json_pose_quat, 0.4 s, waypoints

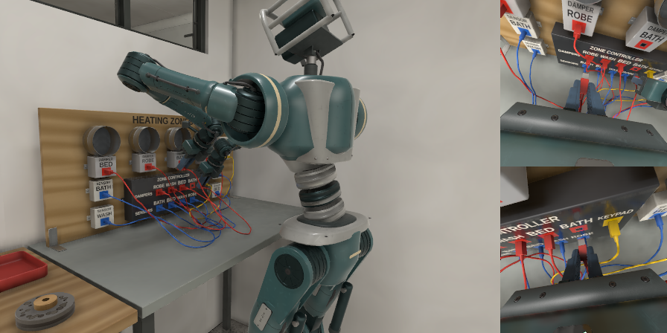R 604 -42 930, 56 11 -82, 20 -98 0, 14. L 470 138 1040, 69 13 -71, 19 -98 0, 14. Base. Camera -494 762 1188, 70 -70 -13, -71 -71 2
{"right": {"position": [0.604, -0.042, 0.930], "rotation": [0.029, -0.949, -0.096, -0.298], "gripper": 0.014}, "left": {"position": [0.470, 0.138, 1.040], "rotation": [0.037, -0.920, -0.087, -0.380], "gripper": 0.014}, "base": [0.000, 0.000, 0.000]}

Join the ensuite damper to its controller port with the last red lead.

{"right": {"position": [0.608, -0.041, 0.930], "rotation": [0.029, -0.949, -0.095, -0.299], "gripper": 0.000}, "left": {"position": [0.472, 0.137, 1.041], "rotation": [0.035, -0.920, -0.083, -0.381], "gripper": 0.000}}
